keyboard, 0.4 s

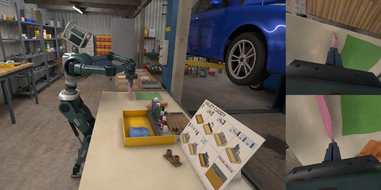R -96 447 1627, 0 100 -1, 99 0 16, 2. L -129 448 1828, -1 100 -1, 99 1 17, 2. Base. Camera 588, 1 31 95, 100 -4 0

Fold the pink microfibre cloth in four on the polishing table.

R> a23 f15 s4 l1 x2 L> a23 f14 s4 l1 x2
